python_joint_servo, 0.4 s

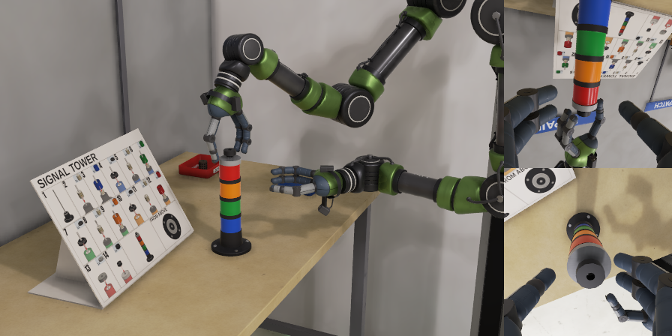R joints -23 39 86 12 -90 167, 644 42 253, -7 -2 -100, -76 -65 6, 63, tips 0 -44 148, 12 36 148, -12 37 149. L joints -43 -12 103 -90 -75 -1, 531 57 174, 99 -14 0, 14 99 -1, 65, tips 0 42 146, 12 -40 146, -12 -40 146. Torso joints 599. Base. Camera 714 1618 744, -7 -94 -32, -100 8 -1
right.servo_j([-0.399, 0.683, 1.504, 0.206, -1.579, 2.911])
right.gripper.move(0.063)
right.move_thumb(0.000, -0.044, 0.148)
right.move_index(0.012, 0.036, 0.148)
right.move_middle(-0.012, 0.037, 0.149)
left.servo_j([-0.753, -0.218, 1.804, -1.565, -1.314, -0.012])
left.gripper.move(0.065)
left.move_thumb(0.000, 0.042, 0.146)
left.move_index(0.012, -0.040, 0.146)
left.move_middle(-0.012, -0.040, 0.146)
torso.move(0.599)
base.move(0.000, 0.000, 0.000)

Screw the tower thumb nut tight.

right.gripper.move(0.099)
right.move_thumb(0.000, -0.059, 0.146)
right.move_index(0.012, 0.058, 0.146)
right.move_middle(-0.012, 0.057, 0.147)
